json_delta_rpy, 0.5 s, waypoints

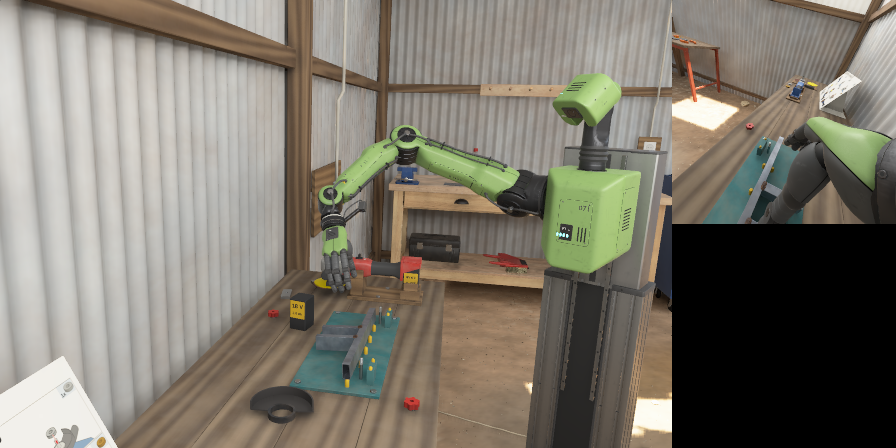R 491 -398 990, -14 30 -95, 85 53 4, 96, tips 15 -13 123, 21 105 124, 4 107 125, -13 107 122. Base. Camera 1451 452 1405, -71 -67 -21, -69 73 2

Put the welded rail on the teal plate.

{"arm": {"position": {"x": 2.0, "y": 0.1, "z": -109.3}, "rotation": {"roll": -2.6, "pitch": -1.4, "yaw": -0.5}, "thumb": {"thumb_x": 0.1, "thumb_y": 0.0, "thumb_z": 0.2}, "index": {"index_x": 0.0, "index_y": 0.3, "index_z": 0.1}, "middle": {"middle_x": 0.1, "middle_y": 0.2, "middle_z": 0.0}, "ring": {"ring_x": 0.1, "ring_y": -0.9, "ring_z": -0.4}}}
